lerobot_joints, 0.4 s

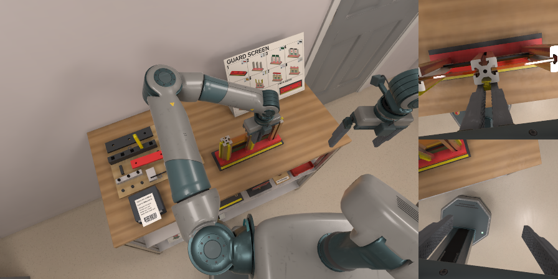R joints 108 47 -74 136 -60 100 -87, 380 -204 378, 0 0 -100, 0 -100 0, 128. L joints 104 23 -112 118 -87 70 116, 504 64 168, 2 1 -100, 41 -91 0, 11. Torso joints 791. Base. Camera 24 229 1084, 46 3 -89, 1 -100 -3
{"right_j1.pos": 108.3, "right_j2.pos": 47.4, "right_j3.pos": -74.5, "right_j4.pos": 136.0, "right_j5.pos": -60.1, "right_j6.pos": 100.1, "right_j7.pos": -86.7, "right_grip.pos": 100, "left_j1.pos": 104.2, "left_j2.pos": 23.1, "left_j3.pos": -112.2, "left_j4.pos": 117.6, "left_j5.pos": -87.2, "left_j6.pos": 69.8, "left_j7.pos": 115.6, "left_grip.pos": 8, "t1.pos": 791.1, "forward.pos": 0.0, "left.pos": 0.0, "turn_left.pos": 0.0}

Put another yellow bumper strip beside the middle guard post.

{"right_j1.pos": 108.3, "right_j2.pos": 47.4, "right_j3.pos": -74.5, "right_j4.pos": 136.0, "right_j5.pos": -60.1, "right_j6.pos": 100.1, "right_j7.pos": -86.7, "right_grip.pos": 100, "left_j1.pos": 103.4, "left_j2.pos": 23.0, "left_j3.pos": -112.8, "left_j4.pos": 117.6, "left_j5.pos": -88.7, "left_j6.pos": 69.4, "left_j7.pos": 116.2, "left_grip.pos": 0, "t1.pos": 791.1, "forward.pos": 0.0, "left.pos": 0.0, "turn_left.pos": 0.0}
